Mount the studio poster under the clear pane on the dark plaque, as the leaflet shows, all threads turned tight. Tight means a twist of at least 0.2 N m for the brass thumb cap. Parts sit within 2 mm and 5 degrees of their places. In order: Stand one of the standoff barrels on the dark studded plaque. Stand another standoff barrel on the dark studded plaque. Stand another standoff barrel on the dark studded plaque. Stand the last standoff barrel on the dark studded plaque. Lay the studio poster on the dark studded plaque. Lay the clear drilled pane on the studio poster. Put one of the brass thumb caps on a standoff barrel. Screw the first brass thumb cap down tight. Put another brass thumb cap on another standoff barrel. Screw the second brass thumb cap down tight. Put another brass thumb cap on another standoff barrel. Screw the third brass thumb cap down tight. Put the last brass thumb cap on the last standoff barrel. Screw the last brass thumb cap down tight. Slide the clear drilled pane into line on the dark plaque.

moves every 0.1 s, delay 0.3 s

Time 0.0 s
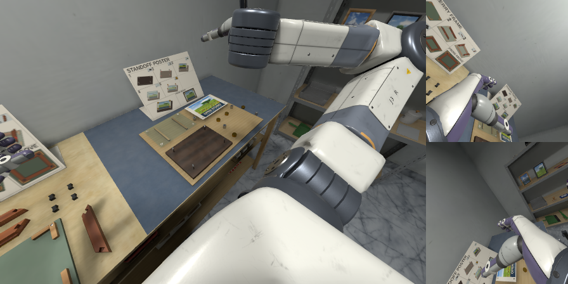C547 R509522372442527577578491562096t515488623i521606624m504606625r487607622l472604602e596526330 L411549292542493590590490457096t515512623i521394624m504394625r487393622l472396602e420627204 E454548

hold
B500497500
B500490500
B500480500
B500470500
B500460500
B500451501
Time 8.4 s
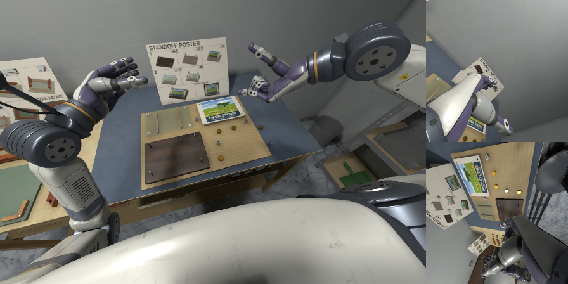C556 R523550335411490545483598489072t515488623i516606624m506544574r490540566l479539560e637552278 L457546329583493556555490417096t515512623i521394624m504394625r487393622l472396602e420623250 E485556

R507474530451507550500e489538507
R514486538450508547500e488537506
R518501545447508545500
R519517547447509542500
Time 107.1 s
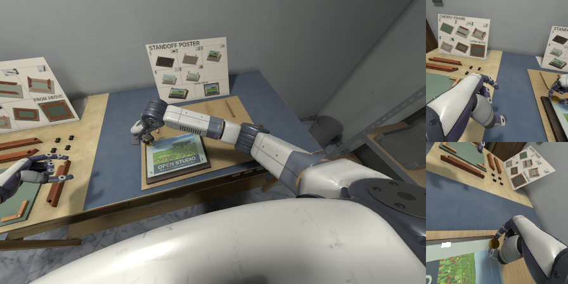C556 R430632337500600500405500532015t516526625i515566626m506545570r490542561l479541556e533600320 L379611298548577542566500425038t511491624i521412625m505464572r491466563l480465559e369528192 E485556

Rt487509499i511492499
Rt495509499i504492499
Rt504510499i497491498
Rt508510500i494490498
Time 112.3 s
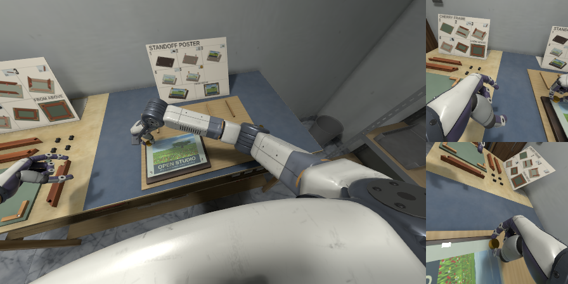C556 R430632337500600500405500532008t507530625i523561626m506545570r490542561l479541556e533600320 L379611298548577542566500425038t511491624i521412625m505464572r491466563l480465559e370528192 E485556

R500500500t503499500i498501500
Rt502496500i499504500
Rt501496500i499505500
Rt496497500i503503500
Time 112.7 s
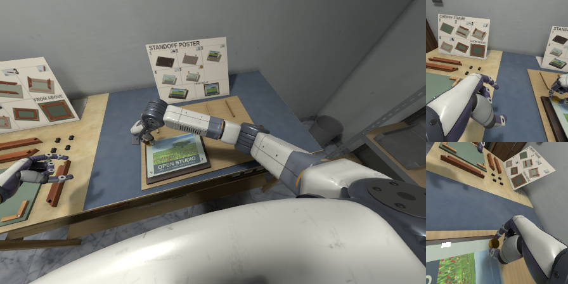C556 R430632337500600500405500532011t515528625i516563625m506545570r490542561l479541556e533600319 L379611298548577542566500425038t511491624i521412625m505464572r491466563l480465559e370528192 E485556

Rt489501500i510500500
Rt484505500i514495500
Rt486508500i514492500
Rt494509499i506492499
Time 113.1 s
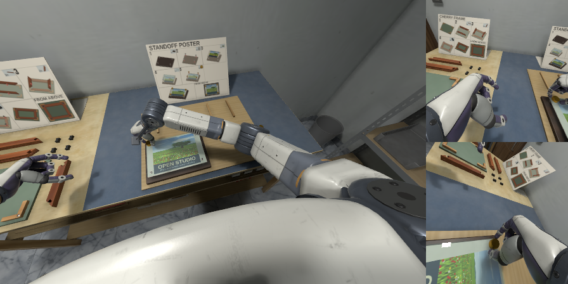C556 R430632337500600500405500532017t514524625i517567626m506545570r490542561l479541556e533600320 L379611298548577542566500425038t511491624i521412625m505464572r491466563l480465559e369528192 E485556

Rt503510499i499490498
Rt508511499i493489497
Rt509506500i494492498
Rt509505500
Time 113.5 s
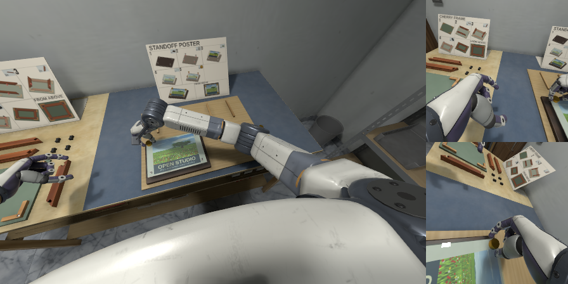C556 R430632337500600500405500532005t499532625i531559625m506545570r490542561l479541556e533600320 L379611298548577542566500425038t511491624i521412625m505464572r491466563l480465559e369528192 E485556

Rt509505500i495494498
Rt510506499i495494497
Rt511506498i494494497
Rt511507498i493494497
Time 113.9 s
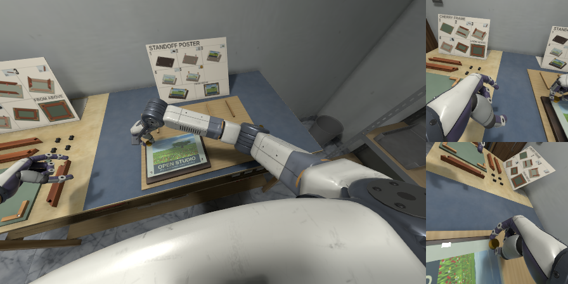C556 R429632338500600500405500532003t502533625i528558625m506545570r490542561l479541556e533600320 L379611298548577542566500425038t511491624i521412625m505464572r491466563l480465559e369528192 E485556

Rt511508497i493493497
Rt510509497i494492497
Rt509510497
Rt505500500i498501500
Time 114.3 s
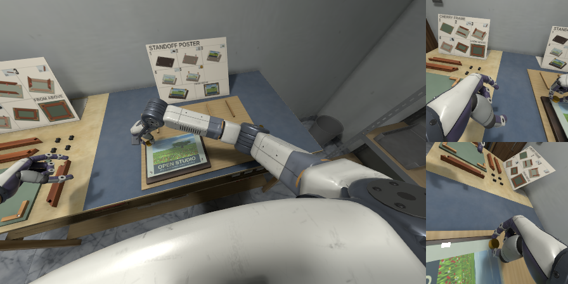C556 R430632338500600500405500532009t508529625i521562626m506545570r490542561l479541556e533600320 L379611298548577542566500425038t511491624i521412625m505464572r491466563l480465559e370528192 E485556

Rt503498500i499503500
Rt502496500i499505500
Rt499497500i501503500
Rt492499500i507501500
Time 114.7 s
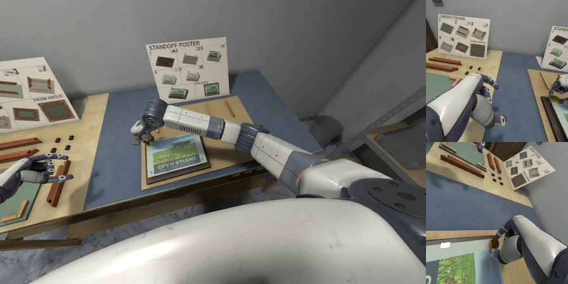C556 R430632338500600500405500532012t515527625i515564626m506545570r490542561l479541556e533600319 L379611298548577542566500425038t511491624i521412625m505464572r491466563l480465559e370528192 E485556

Rt485503500i513497500
Rt484507500i515493500
Rt490508500i509492500
Rt499510499i501491499
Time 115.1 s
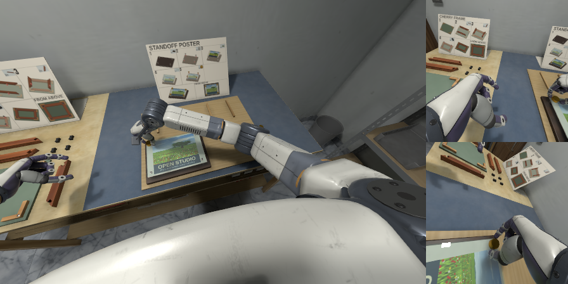C556 R430632337500600500405500532017t512524625i519567626m506545570r490542561l479541556e533600320 L379611298548577542566500425038t511491624i521412625m505464572r491466563l480465559e370528192 E485556

Rt507511499i495490498
Rt509511499i494490497
Rt509506500i495493498
Rt509505500
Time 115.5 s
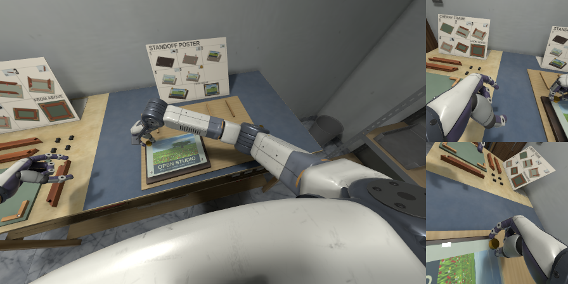C556 R430632337500600500405500532003t500534625i530558625m506545570r490542561l479541556e533600320 L379611298548577542566500425038t511491624i521412625m505464572r491466563l480465559e369528192 E485556

Rt510505499i495494497
Rt511505498i494494497
Rt511506498i493494497
Rt511507498i493493497
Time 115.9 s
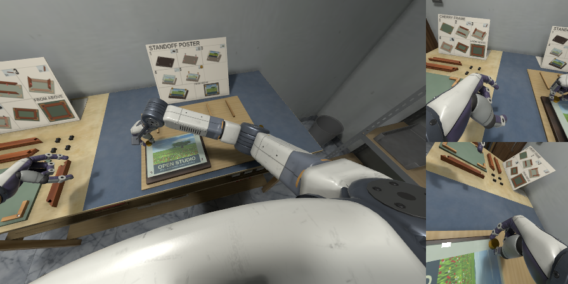C556 R430632338500600500405500532003t503533625i528558626m506545570r490542561l479541556e533600320 L379611298548577542566500425038t511491624i521412625m505464572r491466563l480465559e369528192 E485556

Rt511509498i494492497
Rt510510497i495491497
hold
Rt504499500i498502500
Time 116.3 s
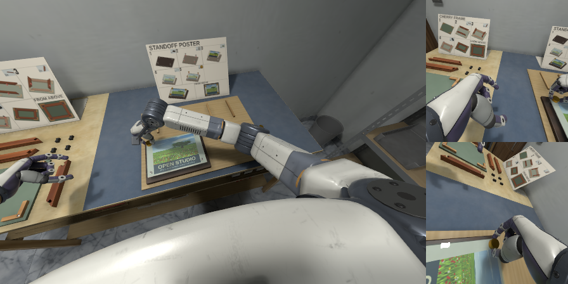C556 R430632338500600500405500532010t509529625i520562626m506545570r490542561l479541556e533600320 L379611298548577542566500425038t511491624i521412625m505464572r491466563l480465559e370528192 E485556

Rt502496500i499505500
Rt501496500i500505500
Rt495497499i505503499
Rt488501500i512498500
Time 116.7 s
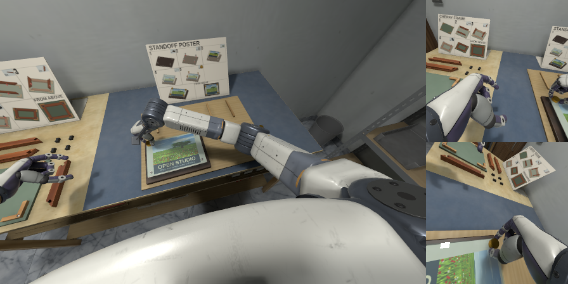C556 R430632337500600500405500532012t515527625i515564626m506545570r490542561l479541556e533600319 L379611298548577542566500425038t511491624i521412625m505464572r491466563l480465559e369528192 E485556

Rt484506500i515494500
Rt487509500i511492500
Rt495509499i504492499
Rt503510499i497491498
